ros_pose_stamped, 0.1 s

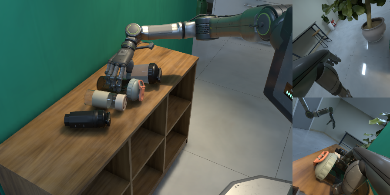R 526 -574 692, 19 36 -91, 57 72 40, 76, tips 18 8 148, 25 102 150, 5 102 149, -15 100 145, -33 101 130. L 729 265 799, 0 0 -100, -100 0 0, 114, tips 18 13 147, 25 -124 148, 5 -125 149, -15 -125 145, -33 -123 122. Camera 703 494 1451, -20 -77 -61, -97 25 0
right_pose: {position: {x: 0.5260, y: -0.5740, z: 0.6917}, orientation: {x: 0.315, y: 0.926, z: 0.205, w: 0.030}}
right_gripper: {position: 0.0762}
right_thumb: {thumb_x: 0.0182, thumb_y: 0.0077, thumb_z: 0.1485}
right_index: {index_x: 0.0248, index_y: 0.1018, index_z: 0.1495}
right_middle: {middle_x: 0.0049, middle_y: 0.1016, middle_z: 0.1492}
right_ring: {ring_x: -0.0148, ring_y: 0.0998, ring_z: 0.1447}
right_little: {little_x: -0.0329, little_y: 0.1010, little_z: 0.1300}
left_pose: {position: {x: 0.7288, y: 0.2653, z: 0.7991}, orientation: {x: -0.707, y: 0.707, z: 0.001, w: 0.000}}
left_gripper: {position: 0.1142}
left_thumb: {thumb_x: 0.0179, thumb_y: 0.0126, thumb_z: 0.1470}
left_index: {index_x: 0.0251, index_y: -0.1241, index_z: 0.1484}
left_middle: {middle_x: 0.0048, middle_y: -0.1245, middle_z: 0.1491}
left_ring: {ring_x: -0.0149, ring_y: -0.1253, ring_z: 0.1446}
left_little: {little_x: -0.0334, little_y: -0.1230, little_z: 0.1224}

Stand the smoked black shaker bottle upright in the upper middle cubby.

right_pose: {position: {x: 0.5261, y: -0.5741, z: 0.6944}, orientation: {x: 0.315, y: 0.926, z: 0.206, w: 0.031}}
right_gripper: {position: 0.0603}
right_thumb: {thumb_x: 0.0192, thumb_y: 0.0376, thumb_z: 0.1454}
right_index: {index_x: 0.0248, index_y: 0.0847, index_z: 0.1485}
right_middle: {middle_x: 0.0049, middle_y: 0.0942, middle_z: 0.1482}
right_ring: {ring_x: -0.0148, ring_y: 0.0956, ring_z: 0.1446}
right_little: {little_x: -0.0330, little_y: 0.0998, little_z: 0.1300}
left_pose: {position: {x: 0.7287, y: 0.2653, z: 0.7992}, orientation: {x: -0.707, y: 0.707, z: 0.001, w: 0.000}}
